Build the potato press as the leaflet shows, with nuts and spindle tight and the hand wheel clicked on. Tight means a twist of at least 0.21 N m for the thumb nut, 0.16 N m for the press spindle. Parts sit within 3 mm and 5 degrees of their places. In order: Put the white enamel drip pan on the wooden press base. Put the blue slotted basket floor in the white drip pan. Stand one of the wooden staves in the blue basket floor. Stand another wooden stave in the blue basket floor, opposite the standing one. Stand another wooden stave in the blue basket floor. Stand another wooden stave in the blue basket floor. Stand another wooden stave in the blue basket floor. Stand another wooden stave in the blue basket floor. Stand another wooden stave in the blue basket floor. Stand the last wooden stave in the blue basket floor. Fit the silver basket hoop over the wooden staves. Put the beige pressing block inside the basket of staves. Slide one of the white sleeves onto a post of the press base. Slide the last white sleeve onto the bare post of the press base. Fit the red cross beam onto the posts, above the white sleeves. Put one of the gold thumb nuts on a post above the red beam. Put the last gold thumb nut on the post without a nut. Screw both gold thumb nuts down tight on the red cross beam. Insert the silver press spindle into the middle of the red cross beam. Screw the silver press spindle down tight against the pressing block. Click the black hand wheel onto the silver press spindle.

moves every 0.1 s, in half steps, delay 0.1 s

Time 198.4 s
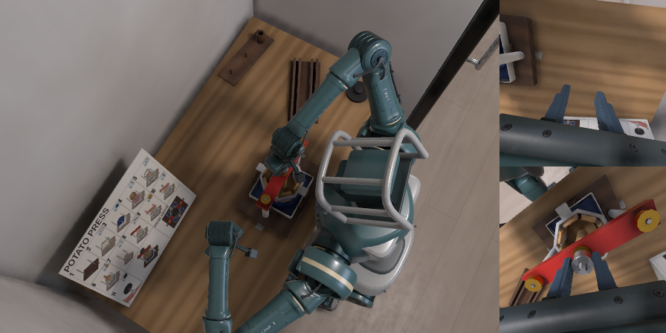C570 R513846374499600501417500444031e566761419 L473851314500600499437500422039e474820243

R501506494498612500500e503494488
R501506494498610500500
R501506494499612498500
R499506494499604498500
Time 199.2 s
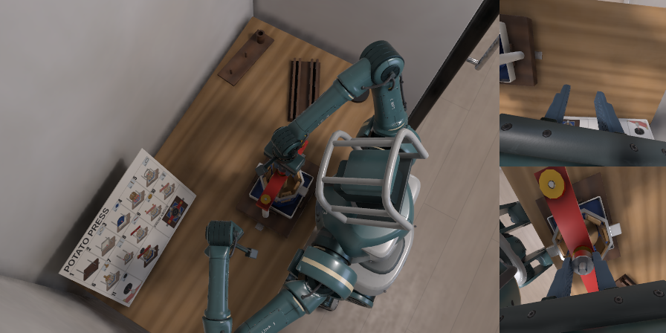C570 R513846374499600501421499561031e571755407 L473851314500600499437500422039e474820243

R501506494498498500510
hold
hold
R500500498
R500500500500474500500
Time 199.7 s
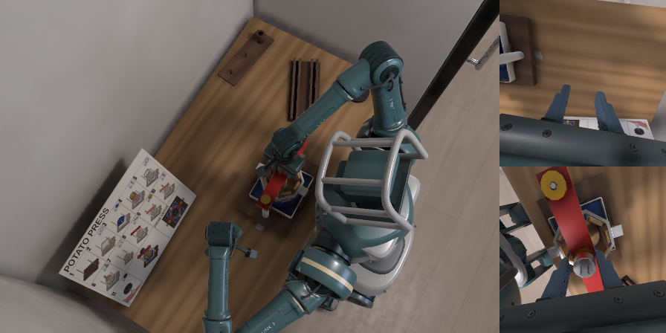C570 R513847373499600500421499561041e570755407 L473851313500600500437500422039e474820242

R500498500500428500500
R500498500500396500500
R500500502500388500500
R500500502500388500500
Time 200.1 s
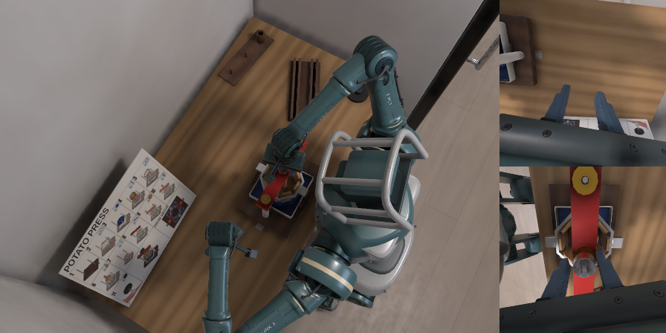C570 R513847373500600500402500519041e567759415 L473851313500600500437500422039e474820243

R500500500500386502500
R500500500500386502500
R500500500500388500500
R500500502500390500500e475536533
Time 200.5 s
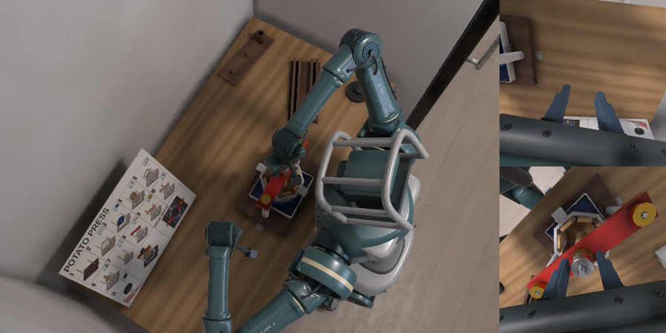C570 R513847373499600500422500437041e561767426 L473851313500600500437500422039e474820243

R500500502500388500500
R500500500500386500500
R500500500500386500500e477538525
R500500502500388500500
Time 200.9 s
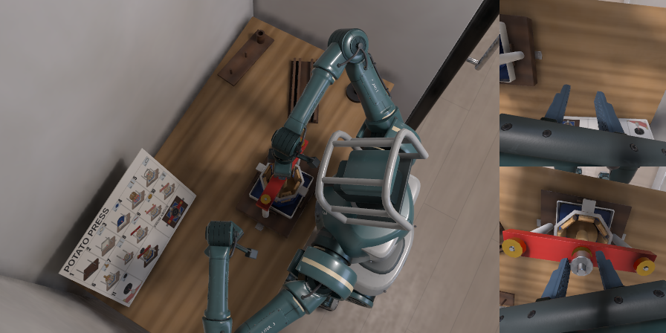C570 R513847373500600500496500400041e555776434 L473851313500600500437500422039e474820243

R500500500500388500500
R500500500500388500500e479536518
R500500500500388500500
R500500500500386500500e482534514
